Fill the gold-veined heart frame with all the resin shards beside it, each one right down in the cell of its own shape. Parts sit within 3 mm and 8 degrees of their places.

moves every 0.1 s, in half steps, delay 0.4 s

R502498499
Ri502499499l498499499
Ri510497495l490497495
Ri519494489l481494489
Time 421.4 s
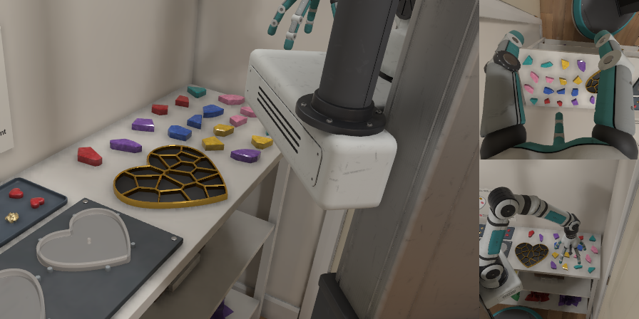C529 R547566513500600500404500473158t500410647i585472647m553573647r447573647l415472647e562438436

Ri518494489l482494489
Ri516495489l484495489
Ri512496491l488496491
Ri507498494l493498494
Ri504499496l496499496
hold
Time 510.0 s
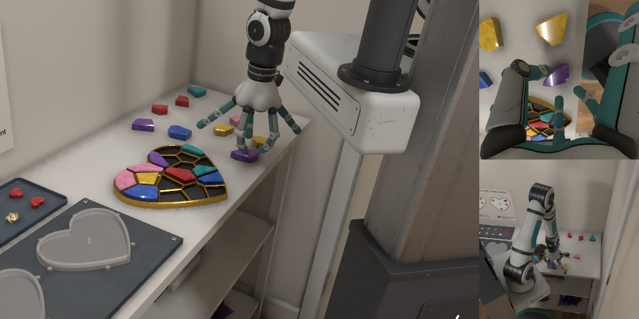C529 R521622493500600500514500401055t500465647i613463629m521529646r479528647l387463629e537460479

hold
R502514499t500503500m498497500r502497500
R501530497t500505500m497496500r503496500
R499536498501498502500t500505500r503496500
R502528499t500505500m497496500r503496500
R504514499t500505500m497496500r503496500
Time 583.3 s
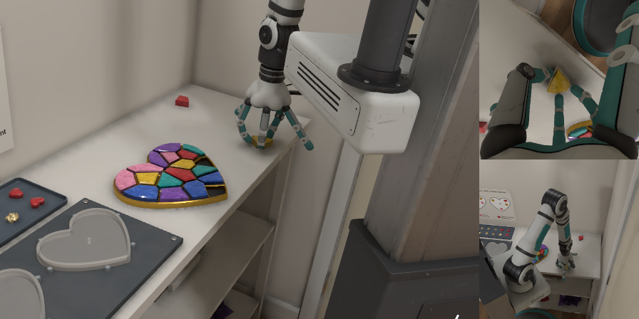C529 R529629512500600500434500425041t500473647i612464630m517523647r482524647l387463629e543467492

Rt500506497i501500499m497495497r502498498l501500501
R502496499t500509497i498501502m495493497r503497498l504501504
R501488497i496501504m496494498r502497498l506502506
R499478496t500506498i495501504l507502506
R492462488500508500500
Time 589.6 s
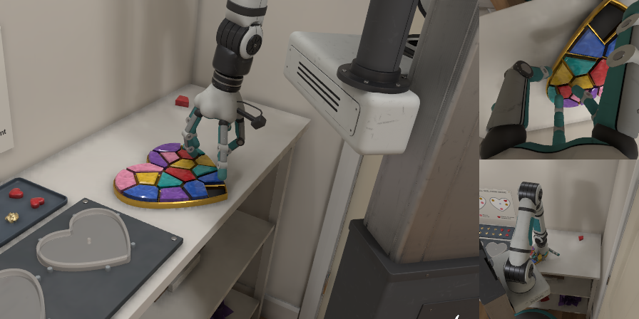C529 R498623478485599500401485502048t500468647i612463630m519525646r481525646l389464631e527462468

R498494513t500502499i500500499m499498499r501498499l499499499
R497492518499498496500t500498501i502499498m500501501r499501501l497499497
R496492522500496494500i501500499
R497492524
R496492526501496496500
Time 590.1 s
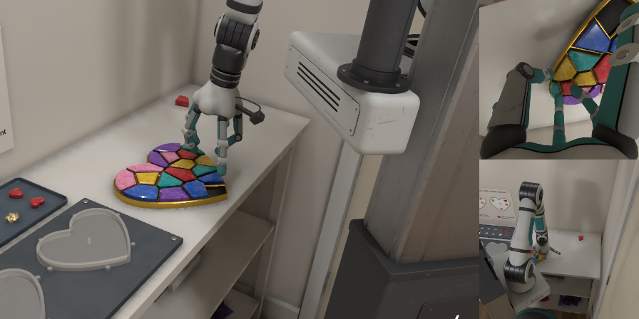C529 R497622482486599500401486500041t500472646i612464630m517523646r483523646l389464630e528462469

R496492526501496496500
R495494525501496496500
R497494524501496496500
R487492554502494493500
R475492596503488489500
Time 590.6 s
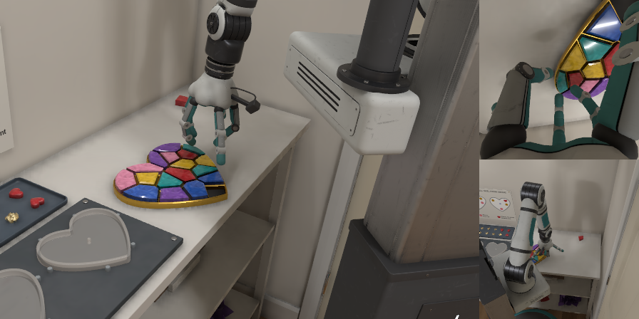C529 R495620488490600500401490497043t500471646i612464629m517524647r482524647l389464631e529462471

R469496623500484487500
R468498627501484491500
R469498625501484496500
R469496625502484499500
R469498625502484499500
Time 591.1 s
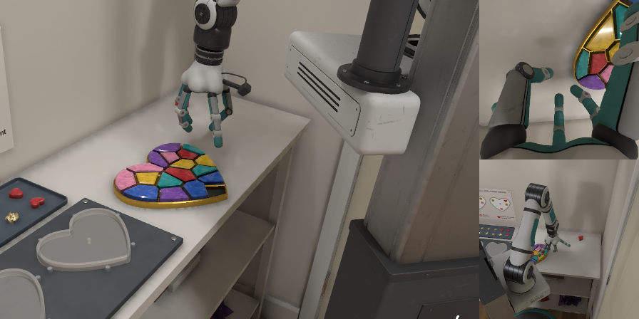C529 R490619508498600500401498488043t500471646i612464629m517524647r482524647l389464631e529467478

R469502625502484499500
R471506616501484502500
R475510602501486502500
R481508575503490501500
R488504548503494501500
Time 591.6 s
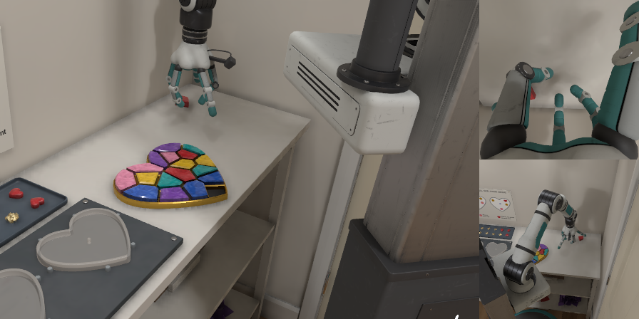C529 R481620542501600500404501473043t500471646i612464629m517524647r482524647l389464631e529482492

R494500523503496501500
hold
R502498499
hold
hold
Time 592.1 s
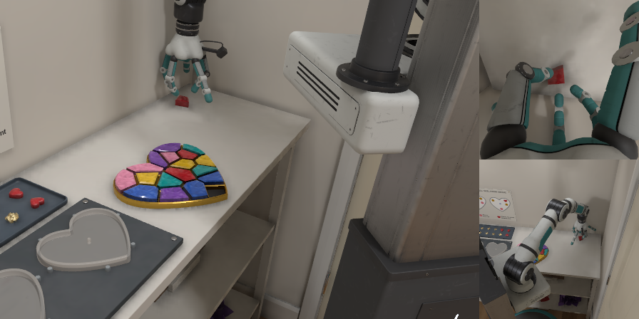C529 R476622560501600500406501465043t500471646i612464629m517524647r482524647l389464631e529496499

R502510499501502502500
R504526499
R504532499501502502500
R502528499
R502518499
hold
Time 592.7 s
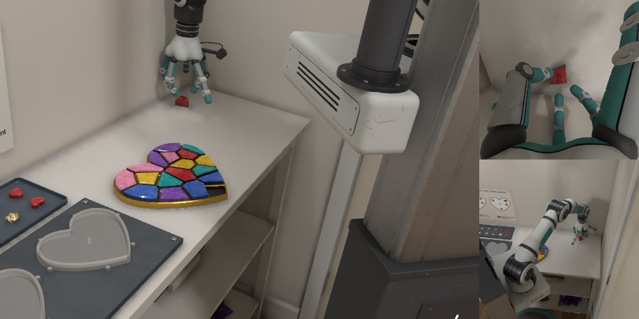C529 R476625560500600500406500465043t500471646i612464629m517524647r482524647l389464631e529498500

hold
hold
Rt500502500m498497500r502497500
Rt500505500m497495500r504495500
hold
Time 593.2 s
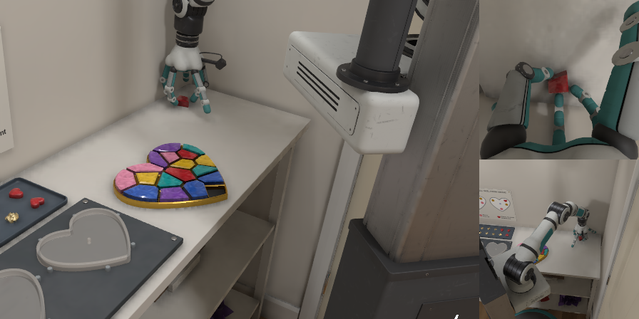C529 R476629560499600501406500466043t500471646i612464629m517524647r482524647l389464631e528501500

Rt500505500m497495499r504495499
Rt500505500m496495499r504495499
Rt500503500m497495500r503495500
Rt500502499i500500501m498498499r502498499l499500499
Rt500505497i496501504m497496497r503496497l502500501
R503498497i494502505l504501504
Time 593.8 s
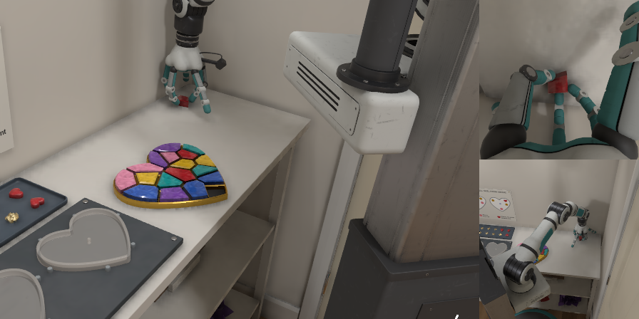C529 R476629560499600501406500466031t500476647i612464629m514519647r486519647l389464631e528501500

R501488497t500508497i492502507m496495497r504495497l505502504
R501476497i495502504l504502503
R505462488500504500500i497501502l504501503
R510454472499508498500l506502504
R516462443499518498500i496501502l506502504
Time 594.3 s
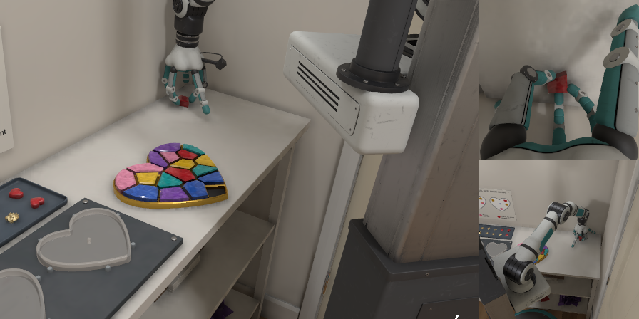C529 R476629560499600500406500466029t500477647i606466636m513518647r487518647l394465635e528501500

R522478416500526500500i495502503
R530490392500530500500i495502503l504501503
R534496379498534501500i494502503l504501502
R536498372498536501500
R536498372500534500500i496501502l501500500
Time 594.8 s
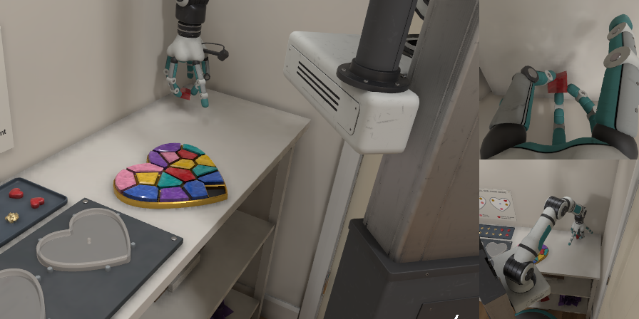C529 R479620549500600501403500478029t500477647i600468639m513518647r487518647l401468640e529486495

R533498370499534498500l502501501
R533498370497536499500
R536498372498536501500
R536498372498534501500
R536498372500534500500
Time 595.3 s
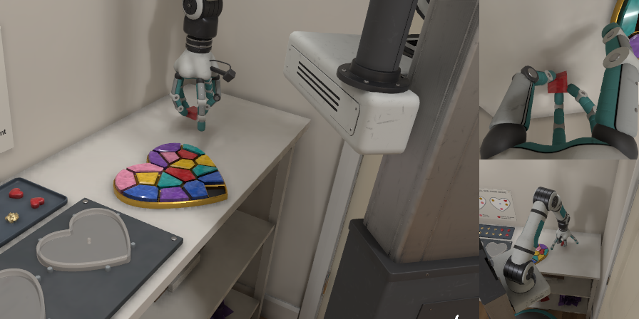C529 R488620515500600501400500510029t500477647i594470643m513518647r487518647l405469642e529470481

R535498374501534502500
R531500384501532502500
R528502395501530502500
R523502413501524504500
R518504442501516502500
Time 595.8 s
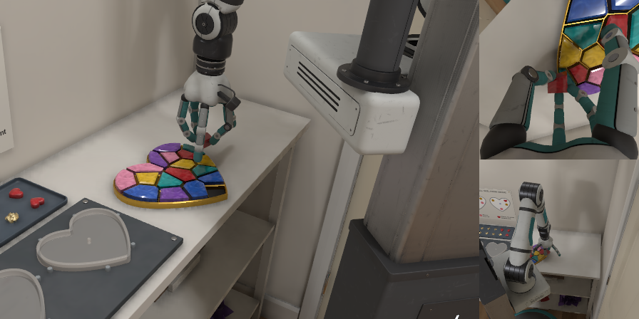C529 R497620481500600502409499541029t500477647i593470643m513518647r487518647l407470643e527461465

R512504463501512502500
R510504472501510502500
R512504471501510502500
R510504472501510502500
R510504470503508501500
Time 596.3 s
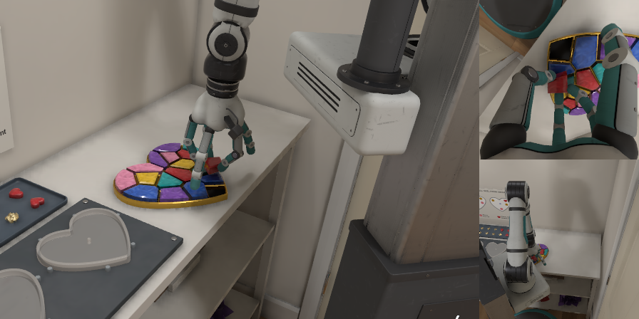C529 R502621462498600503418497558029t500477647i593470643m513518647r487518647l407470643e524459453

R510504472503508501500
R511504474501508502500
R510504478501506502500
R506502486501504502500
R505502494
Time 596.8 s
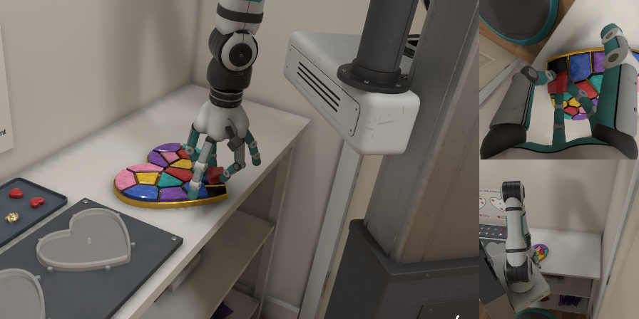C529 R503622454498600504423496564029t500477647i593470643m513518647r487518647l407470643e522459448

hold
hold
R504502499503500501500
R506506498505500503500
R504508499505498503500e491512492
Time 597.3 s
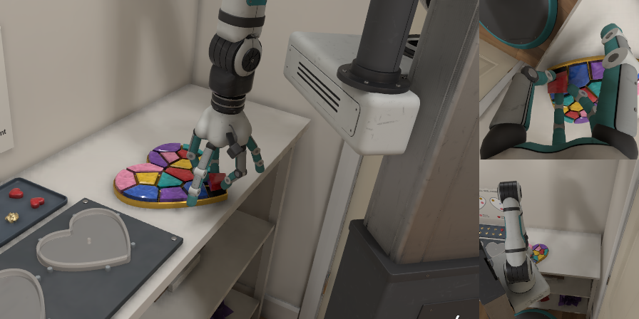C529 R504623451498600504426495567029t500477647i593470643m513518647r487518647l407470643e522459446

R506510500e481510500
R500516500
R502524499
hold
hold
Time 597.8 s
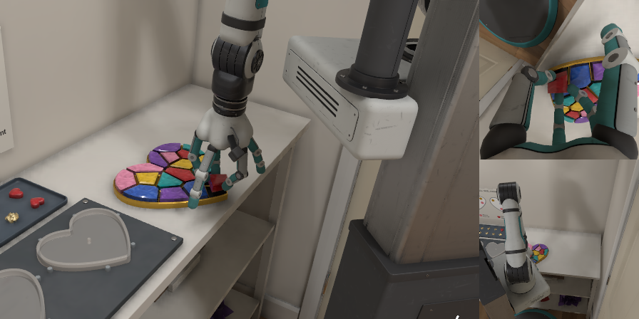C529 R505622451497600507425493566029t500477647i593470643m513518647r487518647l407470643e522459445

R504498499
hold
hold
hold
hold
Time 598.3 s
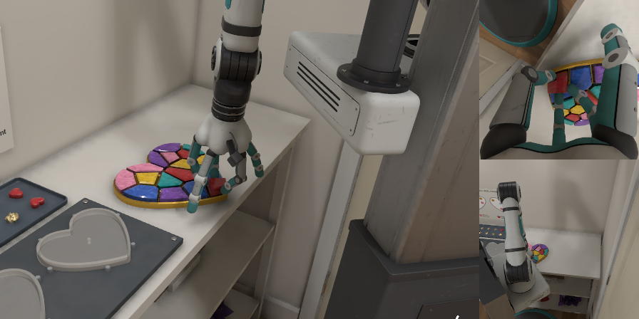C529 R505625451497600507425493566029t500477647i593470643m513518647r487518647l407470643e519462445

Rt500504498m498498499r502497499
R503500501t500501500m500499500r500499500
Rt500499500m500501500r500501500
Rm501501500r500501500
Rt500499500
Rt500499500m501501500r499501500
Rt500495500m503504500r497503500
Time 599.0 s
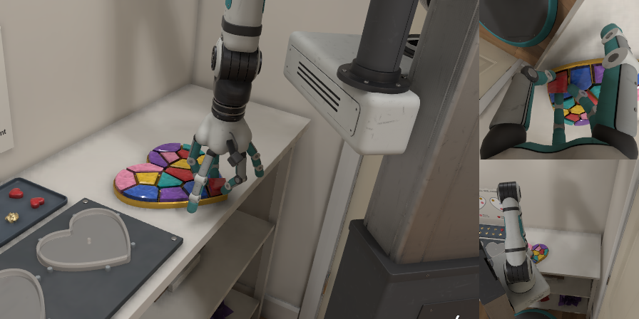C529 R504625451497600507425493566031t500476647i593470643m513518647r486519647l407470643e519462445

Rt500493499i509497494m506508499r495506499l491497494
Rt500491499i512496492m509512499r494508499l487496492
R504498499t500491500i512496492m510513500r494509500l486495490
R503492495500496500500t500493500i509497494m505507501l489496491
R503488491500490500500i506498496m501502501l495498495
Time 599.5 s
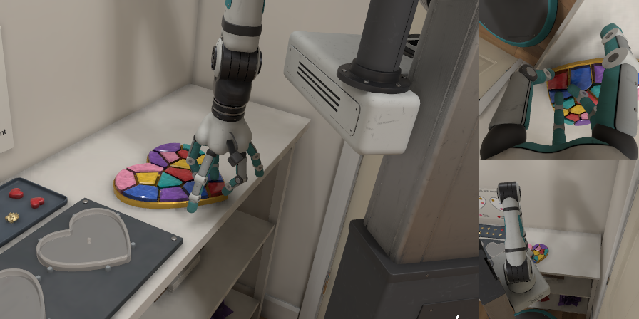C529 R504625451497600507425493566039t500471647i594469642m515521646r484522647l405469642e519462445

R503486489500488500500i506498496r499502500l496499496
R503486489499490498500i505498496
R502486487499490498500
R502484487499488498500
R500482485499486498500
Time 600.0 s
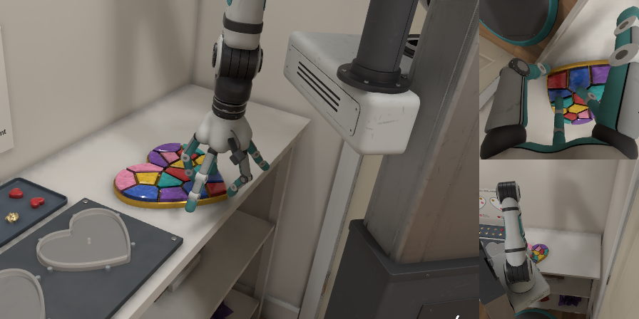C529 R504623449496600506422493562060t500462647i609464632m523532647r478530647l393465635e521460444

R501482483499484496500e511486488
R499484482499484496500e521490487
R504476480497482497500e531482484
R502462474497478499500
R501466470497476499500
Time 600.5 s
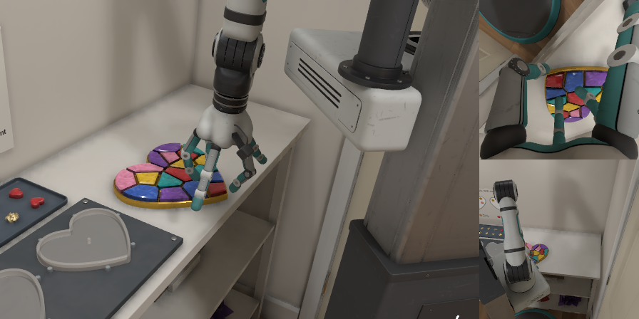C529 R504620446496600506415494553060t500462647i613463629m522531647r478531647l394466635e522457441

R501476475497478499500
R502482480497482499500
R501484483497484499500
R503478463499470496500
R505470427499444496500
